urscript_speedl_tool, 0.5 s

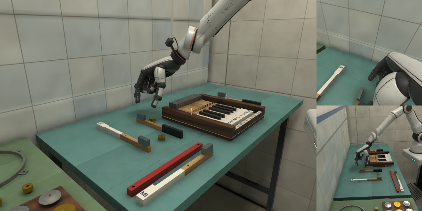R -51 259 845, -28 91 -32, -74 1 68, 44, tips 22 21 177, 22 111 178, 9 62 105, -14 57 94, -30 55 85. Base. Camera 350, 0 31 95, 100 1 0

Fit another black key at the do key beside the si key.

speedl(in_tool([0.012, 0.009, 0.053, 0.00, 0.01, 0.01]), a=5)
rq_move(174)
set_thumb([0.000, 0.000, 0.000])
set_index([0.000, 0.000, 0.000])
set_middle([0.000, 0.000, 0.000])
set_ring([0.000, 0.000, 0.000])
set_little([0.000, 0.000, 0.000])
set_base([0.000, 0.000, 0.000])
